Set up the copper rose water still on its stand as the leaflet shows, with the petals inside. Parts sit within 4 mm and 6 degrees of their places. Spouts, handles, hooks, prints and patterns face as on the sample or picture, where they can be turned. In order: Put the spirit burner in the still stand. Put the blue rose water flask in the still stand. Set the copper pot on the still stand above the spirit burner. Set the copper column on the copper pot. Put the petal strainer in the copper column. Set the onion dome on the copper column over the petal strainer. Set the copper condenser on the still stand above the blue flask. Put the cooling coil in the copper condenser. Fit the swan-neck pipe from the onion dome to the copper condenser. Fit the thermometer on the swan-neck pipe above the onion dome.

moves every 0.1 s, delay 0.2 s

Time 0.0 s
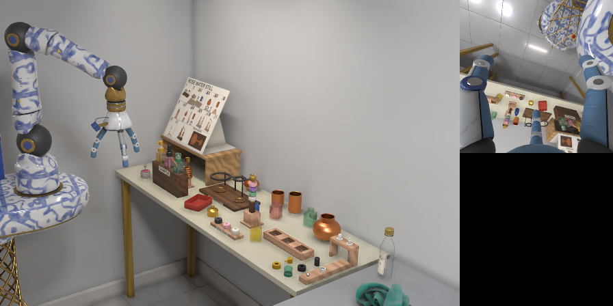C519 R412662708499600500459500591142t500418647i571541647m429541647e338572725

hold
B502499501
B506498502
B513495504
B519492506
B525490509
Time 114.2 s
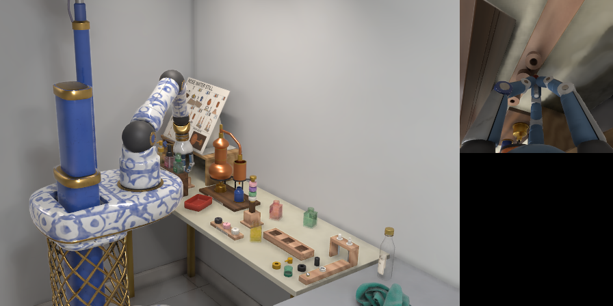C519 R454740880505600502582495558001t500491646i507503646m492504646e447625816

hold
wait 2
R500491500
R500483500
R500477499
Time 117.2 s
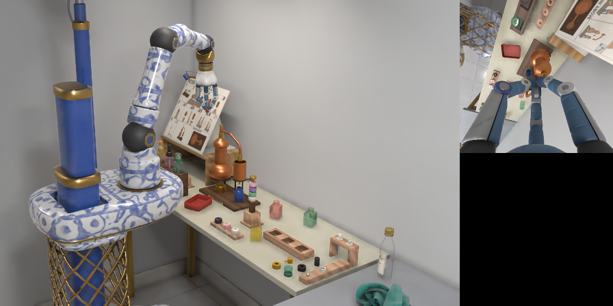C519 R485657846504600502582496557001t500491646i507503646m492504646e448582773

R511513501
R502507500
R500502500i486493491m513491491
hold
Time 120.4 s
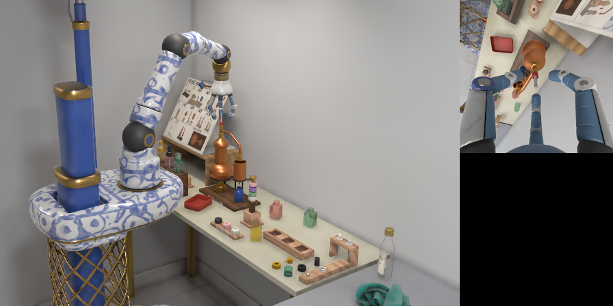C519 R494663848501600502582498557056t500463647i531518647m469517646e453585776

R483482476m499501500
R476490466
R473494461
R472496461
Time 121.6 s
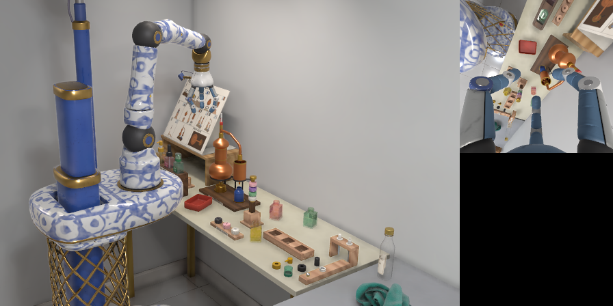C519 R476652821501600503582497557060t500462647i533519647m467519647e433573751

hold
hold
hold
hold
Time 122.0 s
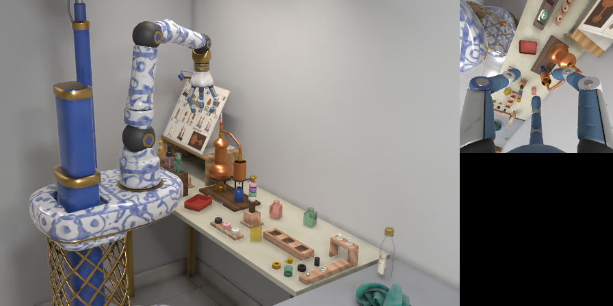C519 R476652821501600503582498557060t500462647i533519647m467519647e433573751

hold
hold
hold
hold
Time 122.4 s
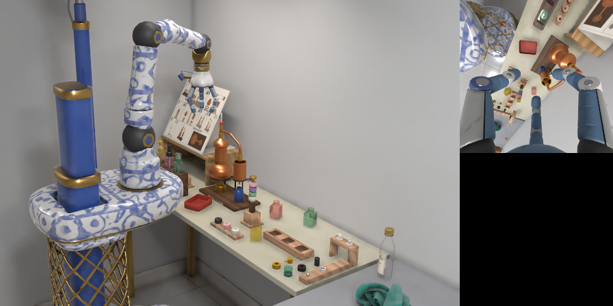C519 R476652821501600503582498557060t500462647i533519647m467519647e433573751

done
